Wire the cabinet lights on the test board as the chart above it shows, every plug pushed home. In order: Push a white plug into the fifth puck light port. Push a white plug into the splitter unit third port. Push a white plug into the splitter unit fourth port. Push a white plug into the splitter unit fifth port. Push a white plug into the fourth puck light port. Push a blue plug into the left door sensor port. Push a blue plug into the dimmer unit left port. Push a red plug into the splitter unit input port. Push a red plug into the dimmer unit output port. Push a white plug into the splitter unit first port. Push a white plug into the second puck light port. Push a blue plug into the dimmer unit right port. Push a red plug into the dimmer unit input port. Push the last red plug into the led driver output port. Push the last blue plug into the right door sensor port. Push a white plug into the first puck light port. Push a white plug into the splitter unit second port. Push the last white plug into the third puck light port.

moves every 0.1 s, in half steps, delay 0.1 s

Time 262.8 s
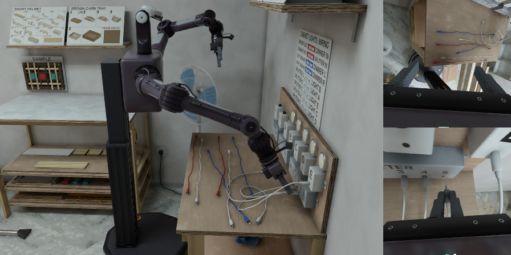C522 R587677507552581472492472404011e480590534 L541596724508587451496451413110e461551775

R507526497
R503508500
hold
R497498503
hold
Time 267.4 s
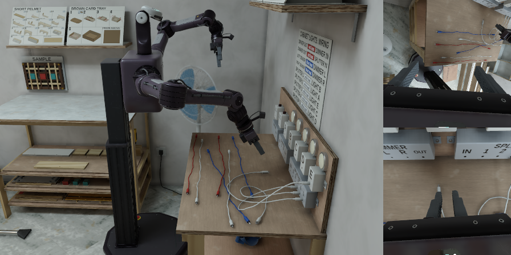C522 R574669577554584498499498400020e479588534 L541596724508587451496451413110e461552774

R499564518504498499500
R503550503
R500538500
R499518498
R499504498
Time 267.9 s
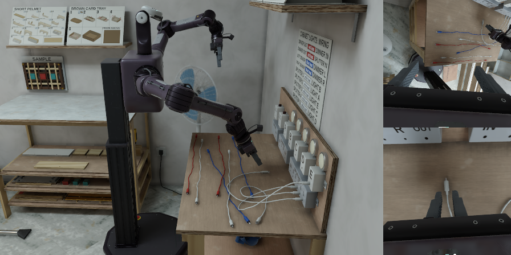C522 R574684582554584501500500400020e485591536 L541596724508587451496451413110e461552774

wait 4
R498498501
R497498503
hold
hold
hold
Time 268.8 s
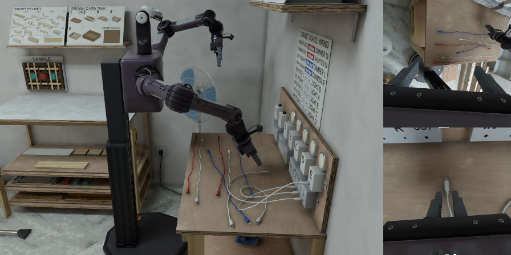C522 R574684582555584501501500400020e485592537 L541596724508587451496451413110e461552774

R511520501500498500500
R524542501
R527546502500498500500
R522536502
R516526500
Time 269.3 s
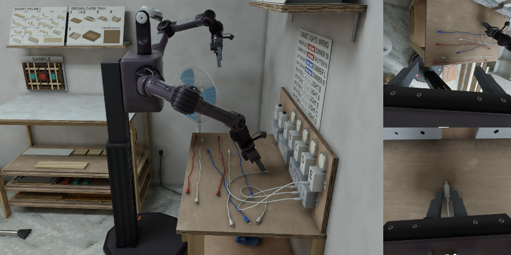C522 R580693582554584501502500400020e490594540 L541596724508587451496451413110e461552774

R510516500
R503508500
hold
hold
hold
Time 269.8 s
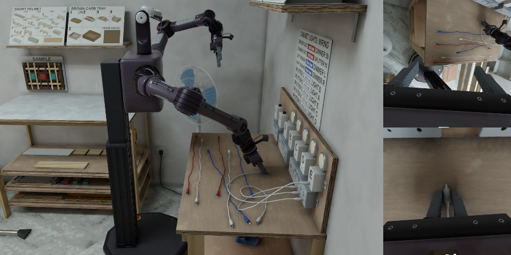C522 R582696582555584501502500400020e493596542 L541596724508587451495451413110e461552774

R500502500500500500480
hold
hold
hold
hold
hold
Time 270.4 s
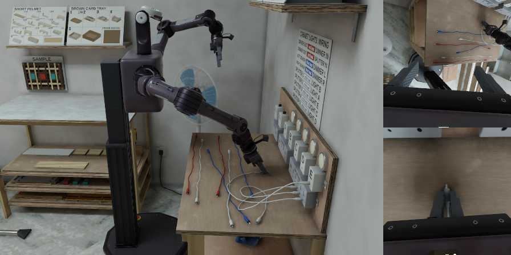C522 R582696582554584501502500400011e493596542 L541596725508587451495451413110e461552774

R496488501
R490466500
R488438494e483472485
R486418488
R488404479500502500500
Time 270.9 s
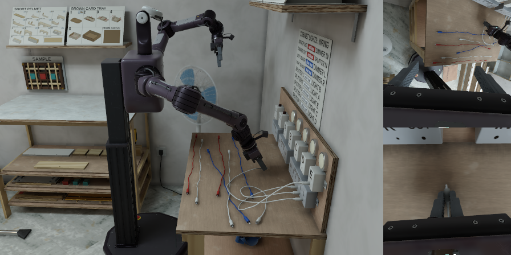C522 R581689582555584501502500400010e490593540 L541596724508587451496451413110e461552774

R496400463
R503404443498504501500
R507412428498506501500
R508422417500506500500
R508428411
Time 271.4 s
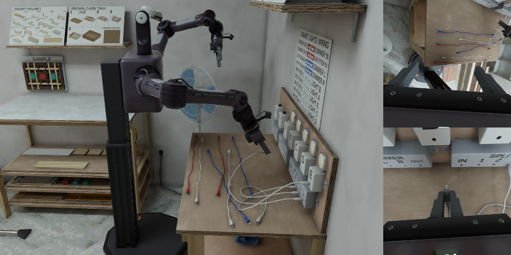C522 R580663570555584499499500400010e479587534 L541596724508587451496451413110e461552774

R506432408500504500500e482486494
R506438405500506500500
R510448400500506500500
R510466394
R512486396500504500500
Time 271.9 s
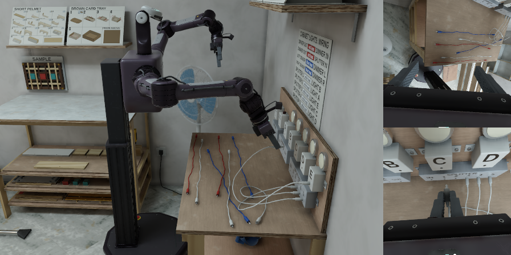C522 R583646543554584497494500400010e472585531 L541596724508587451495451413110e461552774

R512510400
R514530425497504500500
R517546463
R517548492
R513540500
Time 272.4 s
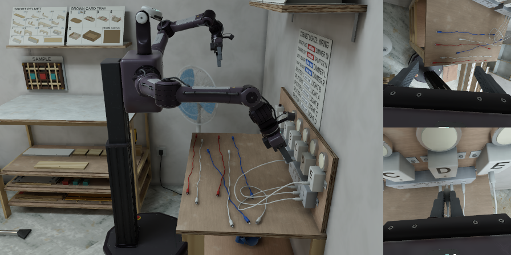C522 R588650521554584496492500400010e476586532 L541596724508587451496451413110e461552774

R507524502
R500508503
hold
hold
hold
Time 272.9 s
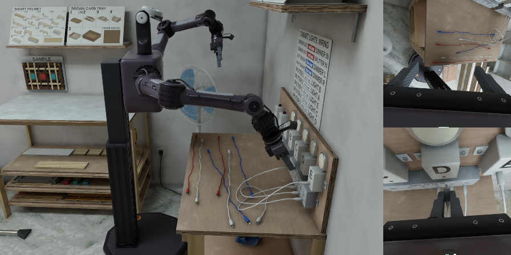C522 R590657520554584495492500400010e478587533 L541596724508587451496451413110e461552774

hold
hold
R498498504
hold
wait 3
R508496504e517492509
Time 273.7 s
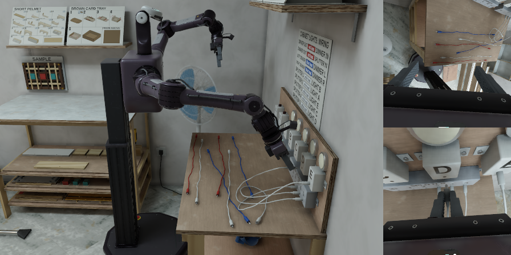C522 R590657521554584495492500400010e478587533 L541596724508587451496451413110e461552774

R519496505e527490514
R521496504
R514500502500500500500
R511496501
R514494502
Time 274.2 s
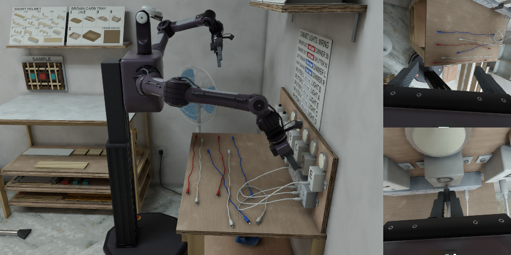C522 R594657521554584495492500400010e483586536 L541596724508587451496451413110e461552774

R520494499
R523494500
R523494500
R516496500
R503494500
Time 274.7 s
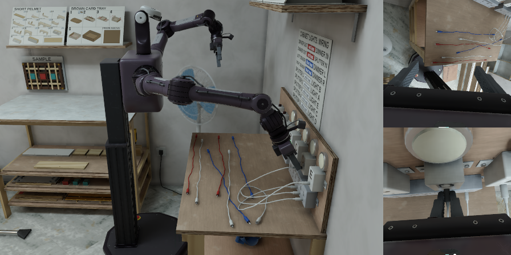C522 R596657521552585496492500400010e487585538 L541596724508587451495451413110e461551774

R494494502
R494496502
hold
R495494504
hold
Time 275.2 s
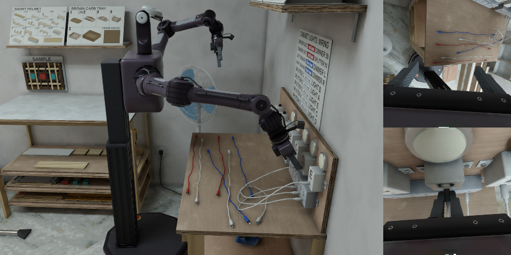C522 R596657521554584495492500400010e485586537 L541596724508587451496451413110e461552774

R495496504500500500510
R495496504500500500509
hold
hold
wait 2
R496494501
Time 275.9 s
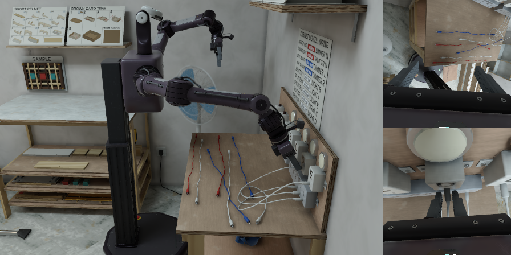C522 R596656521554584495492500400019e485586537 L541596724508587451496451413110e461552774

R484478503
R471456508500498500500
R464440529502490499500
R465436556500480500500
R469456589500472500500
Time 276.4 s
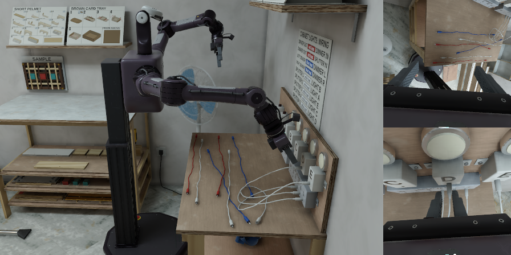C522 R591648524554584497495500400019e478584534 L541596724508587451496451413110e461552774

R473482614500466500500
R475496622500464500500e493496498
R476498624501462502500e501492502
R474500624501462502500e508494504
R472506622500464500500
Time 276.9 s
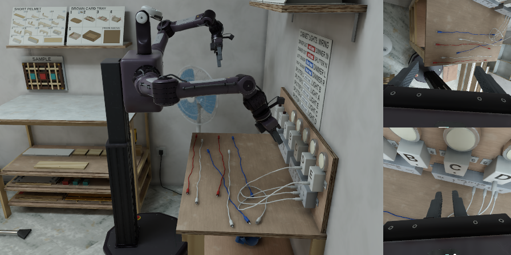C522 R584642553553584514526500404019e473583532 L541596724508587451496451413110e461552774

R472510622500464500500
R474518621500464500500
R474526618501464502500
R474530618501464502500e538490518
R476530617502464499500
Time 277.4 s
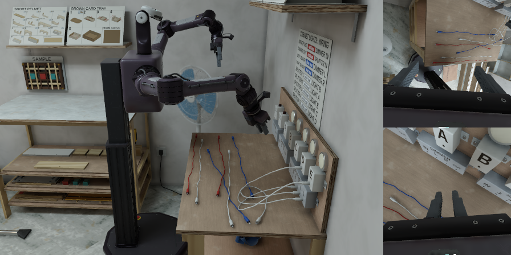C522 R577647587544584531558500418019e478583534 L541596724508587451495451413110e461552774

R473532614502464499500
R472534615500464500500
R473532614500464500500
R474532615502464499500
R475532612502466499500e561502551
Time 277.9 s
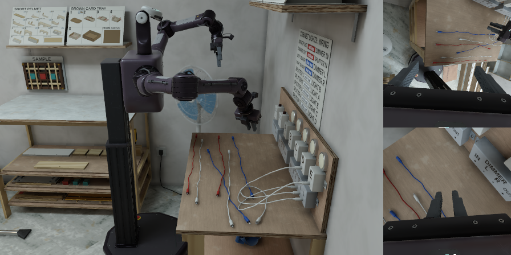C522 R570657619531584544582500443019e491582542 L541596724508587451496451413110e461552774

R473534611500466500500e564500561
R473534611500464500500e564506567
R475532612500464500500e562510574
R475532610502466499500e557512580
R474534608501466502500
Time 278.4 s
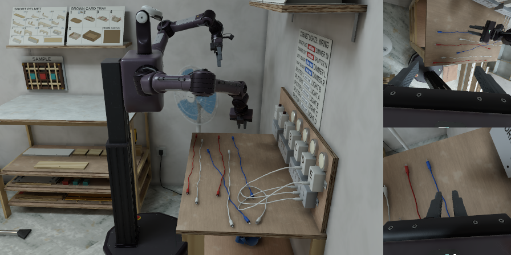C522 R564666651514584552597500474019e508583559 L541596725508587451496451413110e461552775

R475536600500468500500
R482544571502478499500
R490552539502490499500
R496548514
R497536503
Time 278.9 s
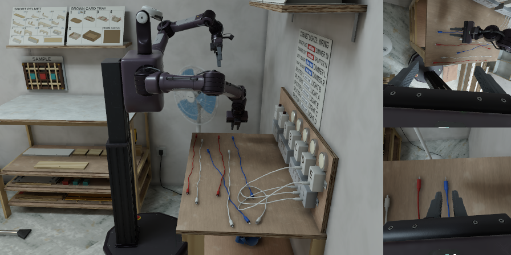C522 R559679675501584554600500498019e519590578 L541596725508587451496451413110e461552775

R497518500
R499506498
hold
hold
hold
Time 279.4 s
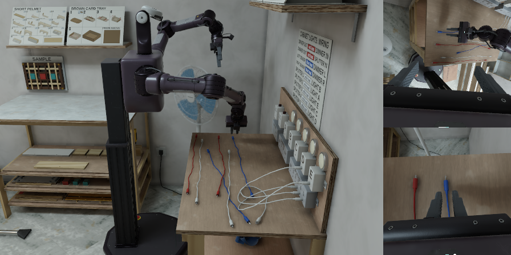C522 R558684675501584554600500498019e519593580 L541596725508587451495451413110e461552774

hold
R499498496
R498498494
R498498494
hold
hold
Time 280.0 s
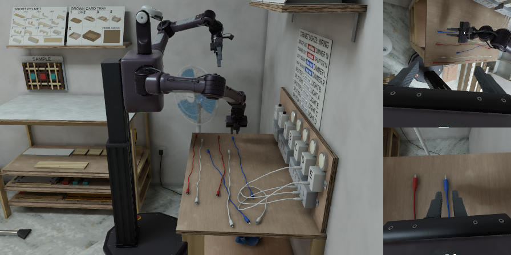C522 R559684675501584554600500498019e519593579 L541596725508587451496451413110e461552774

R497520515
R497540531
R497544531
R498536522
R497528515
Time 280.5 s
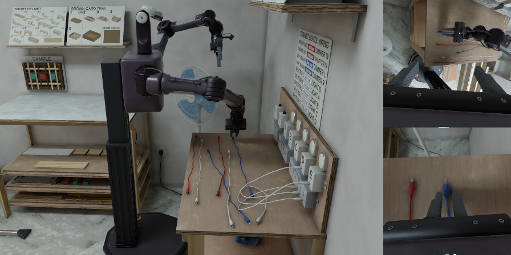C522 R559691680501584554600500498019e521597585 L541596725508587451496451413110e461552774

R498518510
R497510505
hold
hold
hold
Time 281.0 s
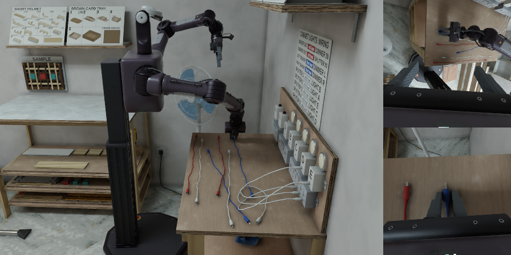C522 R558696683501584554600500498019e521600589 L541596724508587451495451413110e461552774

R499500498500500500481
hold
hold
hold
hold
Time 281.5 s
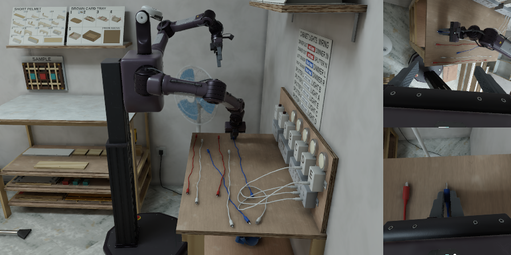C522 R558696683501584554600500498011e521600589 L541596725508587451496451413110e461552774

hold
R496486495
R497462490
R500434490
R497412497
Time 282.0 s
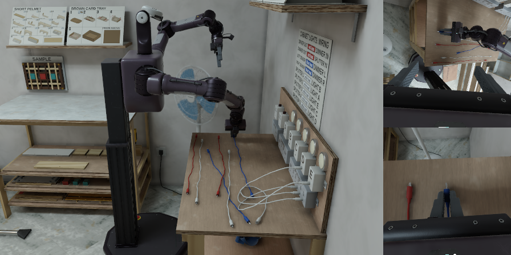C522 R558690682501584554600500498010e521598587 L541596725508587451496451413110e461552774

R500398516
R502394537
R501394553
R502396560
R505396560
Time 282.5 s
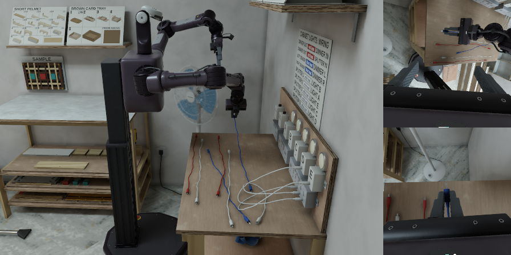C522 R559662691501584554600500498010e521585588 L541596725508587451496451413110e461552775

R505396560500504500500
R506406552500516500500
R509428537502536499500
R517448517502548499500e495478519
R521462501500550500500e494480515
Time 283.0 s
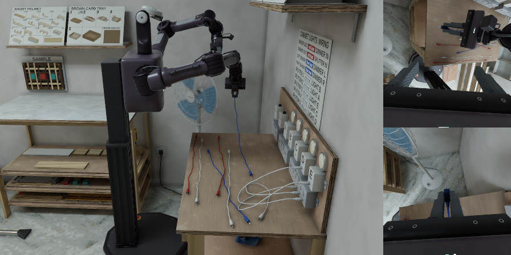C522 R562638705511584553598500479010e520573600 L541596725508587451496451413110e461552774

R528474487500552500500
R533490474502552499500
R538500462502552499500
R542508451500552500500
R545512444499552498500
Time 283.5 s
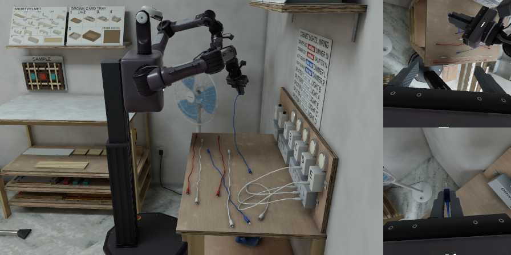C522 R572635699536584542575501434010e519571601 L541596725508587451496451413110e461552774

R545514441499552498500
R547516440500550500500
R545518438500550500500
R545520438500552500500
R544520439500552500500
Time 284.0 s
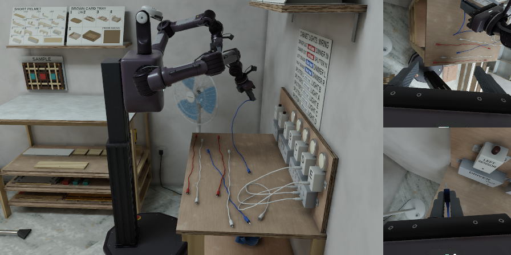C522 R585640683551584519535501406010e520573601 L541596725508587451496451413110e461552774

R542520441499552498500
R544524439497550500500
R541536452498538501500
R532548472500520500500
R523552487
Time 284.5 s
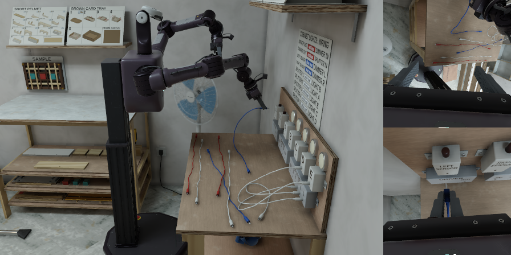C522 R598648669554584496493500400010e521578609 L541596725508587451496451413110e461552774

R515544490
R507526497
R499510498
hold
hold
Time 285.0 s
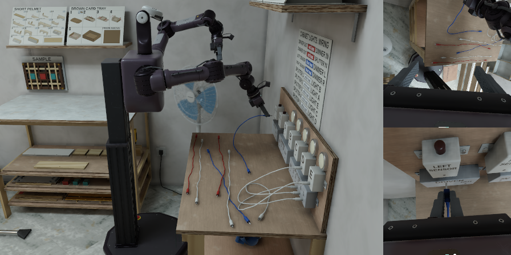C522 R601657668554584495492500400010e521583612 L541596725508587451495451413110e461552774

hold
hold
R512498498
R521498501
R518498501
R513498497
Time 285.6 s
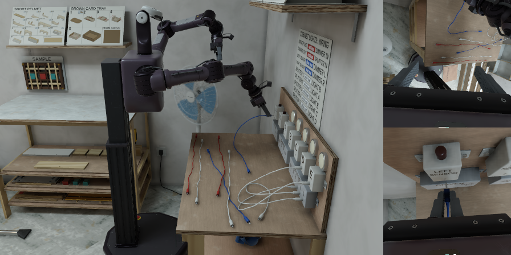C522 R604657668554584495492500400010e521584614 L541596725508587451496451413110e461552774

R516498495
R522496495
R525496496
R523496494
R523496494
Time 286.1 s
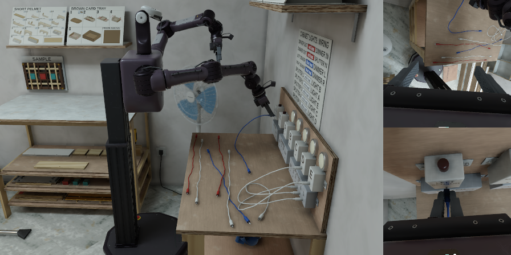C522 R608657668552585495492499400010e520586619 L540596725508587451495451413110e461552774

R516496495
R505496496
R497496497
R495496497
hold
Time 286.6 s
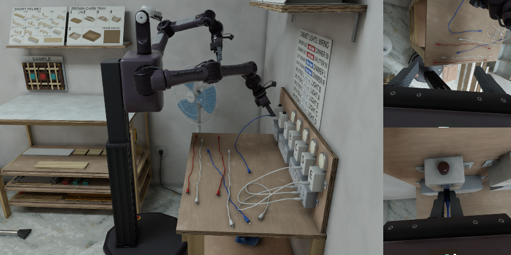C522 R609657668553584495492499400010e520586619 L541596725508587451496451413110e461551774

R496496498
hold
R496496498502500499510
hold
hold
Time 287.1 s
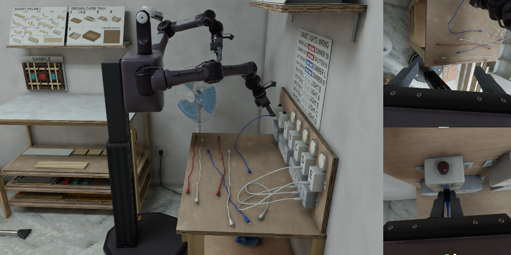C522 R609657668554584495492500400010e520586618 L541596725508587451496451413110e461552775

hold
R495496497
R486482496
R478464498
R470452498
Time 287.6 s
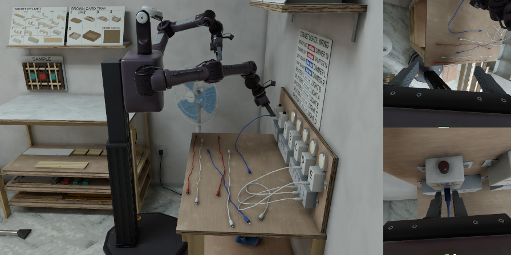C522 R608655668554584496492500400020e520584616 L541596725508587451496451413110e461552775

R467450501
R469472499e498480494
R473498498e500490500
R485506497e501502502
hold
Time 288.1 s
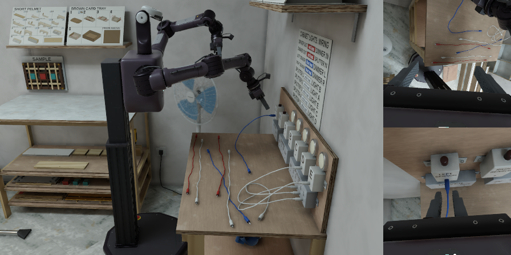C522 R600647668554584496492500400020e520578612 L541596725508587451495451413110e461552774

hold
R496498498
hold
R496490498e499496508 L496490498e502488496
R497478497e499484508 L496478498e502474496
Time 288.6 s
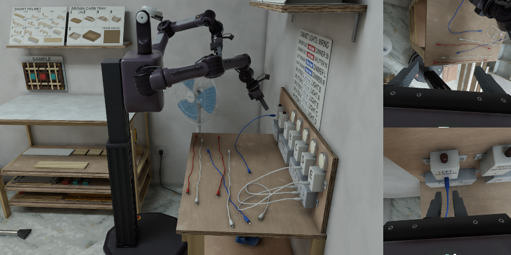C522 R600647669554584496492500400020e520578611 L541596725508587451496451413110e461552775

R497464497e499470508 L497466497e505462496
R496454495e499462508 L497456497e506456495
R496448495e499460508 L497448497e507454492
R496454498e499464508 L496452498e506456495
R496458498e500464510 L497456497e505456496
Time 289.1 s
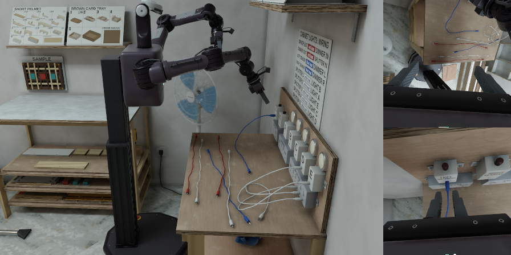C522 R600637668554584496492500400020e520568611 L541586725508587451496451413110e461542774

R496460498e500464510 L497458497e506458498
R497460497e499464508 L497460497e506458498
R497460497e499466508 L497462497e506460498
R497460497e499466508 L497462497e506460498
R496458495e499464508 L497458497e506458498
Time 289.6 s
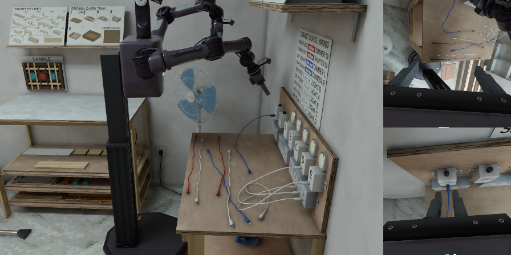C522 R600625669554584496492500400020e520557611 L541575725508587451496451413110e461530774

R495458497e499464508 L496458498e506458498
R496460498e499466508 L495460497e506460498
R497466497e500468510 L496466495e504462499
R497476497e502476509 L497476497e506468501
Re502490509
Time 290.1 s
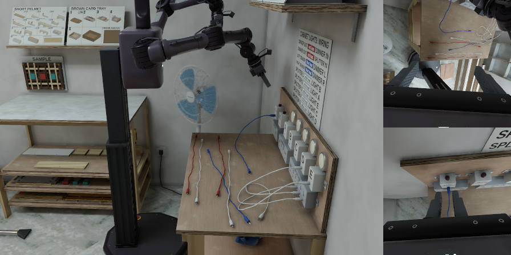C522 R600615669554584496492500400020e520546611 L541564725508587451495451413110e460520774

hold
L497498497
hold
hold
R486492476499510498504
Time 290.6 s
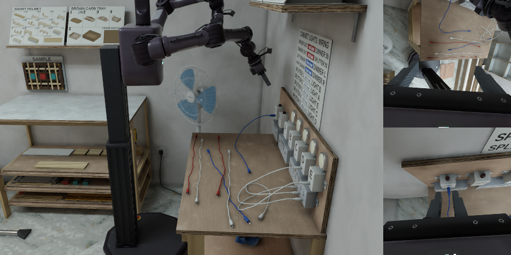C522 R600614669554584496492500400020e520545611 L541563725508587451496451413110e460518774

R474492452499520498500
R461518429500530500500e501492469
R453548409500540500500e499486473
R451562401500544500500e497486477
R450564402500544500500e498492481
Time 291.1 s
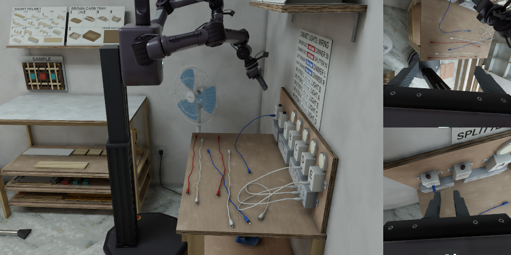C522 R593618654552584483470500405024e520542604 L541563725508587451495451413110e460518774

R447564402500544500500e501506479
R447564402500546500500e504520476
R450566402501546502500e503518482
R452568405501544502500e505524483
R452574411500544500500
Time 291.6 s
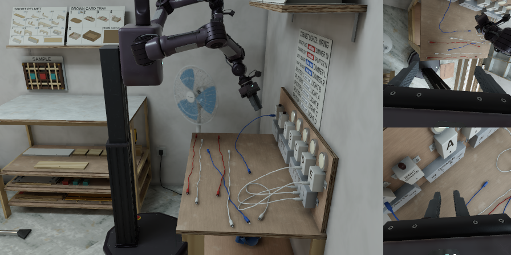C522 R579637627541584463432501426024e520543596 L541563725508587451496451413110e460518774

R452582415498544501500
R456586420500544500500
R459588423500544500500
R458590428500542500500
R463586435500538500500
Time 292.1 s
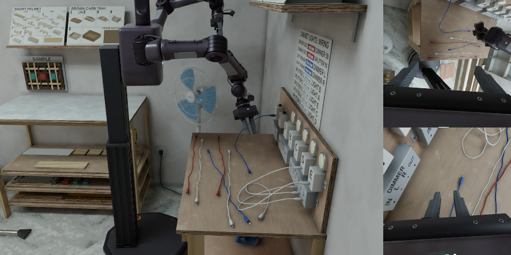C522 R568660604522584450408500461024e522557590 L541563725508587451496451413110e460518774

R475578453500526500500
R489566473500512500500
R494552487
R497538493
R496520495
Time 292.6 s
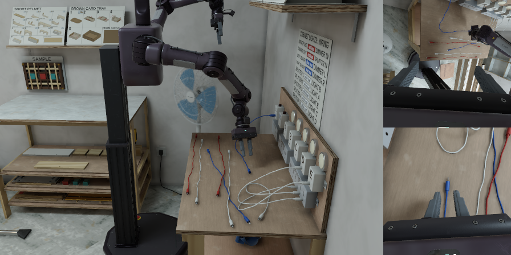C522 R562681593510584446402500481024e521572590 L541563725508587451496451413110e460518774

hold
hold
R499498498
hold
R499502496
R500522484500498500500
